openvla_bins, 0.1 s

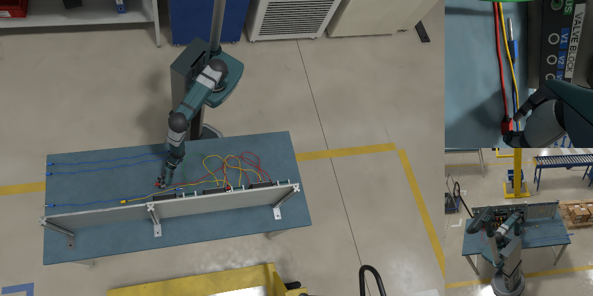R -374 209 1931, -77 39 50, 22 90 -38, 9, tips 15 29 124, 15 64 125, 6 43 74. Base. Camera 2802, 11 -37 -92

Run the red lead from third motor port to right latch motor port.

128 128 130 128 128 128 25 128 128 128 128 128 128 128 128 128 128 128 128
